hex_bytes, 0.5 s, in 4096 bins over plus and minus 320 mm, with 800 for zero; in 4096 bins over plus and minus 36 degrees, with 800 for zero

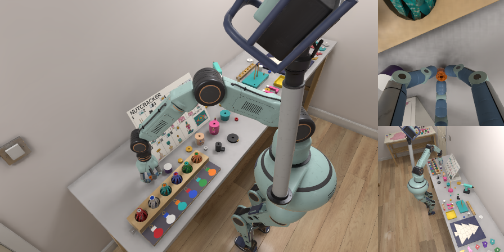R -235 940 634, 0 100 0, -100 0 3, 17, tips 0 -16 146, 14 8 147, -15 9 146. Base. Camera 970, -4 70 71, 100 6 0

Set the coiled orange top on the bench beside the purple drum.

80180084A800800800FB1800800800800800800800800800800800800
